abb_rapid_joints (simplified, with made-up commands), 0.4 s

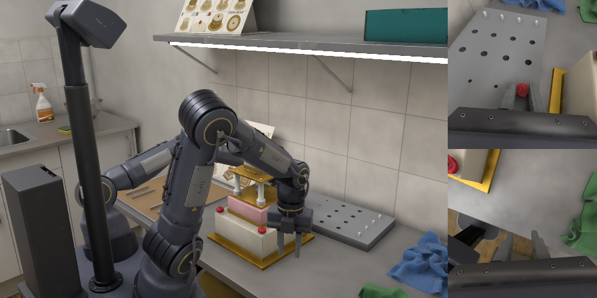R joints -5 5 -19 119 -22 54 -30, 342 -321 141, 0 0 -100, 48 -88 0, 33. L joints -11 80 5 38 25 50 -83, 689 -111 46, 15 -72 -68, -98 -20 0, 22. Torso joints 531. Base. Camera -382 -894 749, 63 71 -33, 74 -67 -3
T_ROB_R: MoveAbsJ [-5.2,5.0,-19.4,118.7,-22.4,53.7,-29.7], v10, fine, tool0;
T_ROB_R: g_MoveTo 32.6;
T_ROB_L: MoveAbsJ [-10.8,79.6,5.2,38.2,24.5,50.4,-82.8], v10, fine, tool0;
T_ROB_L: g_MoveTo 22.1;
Set_torso [531.4];
Set_base [0.0,0.0,0.0];

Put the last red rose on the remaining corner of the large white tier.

T_ROB_R: MoveAbsJ [-5.2,4.9,-19.4,118.7,-22.4,53.7,-29.7], v10, fine, tool0;
T_ROB_L: MoveAbsJ [-11.3,76.2,4.9,39.5,23.9,52.3,-81.2], v80, fine, tool0;
T_ROB_L: g_MoveTo 18.1;
Set_base [0.0,-0.1,0.0];
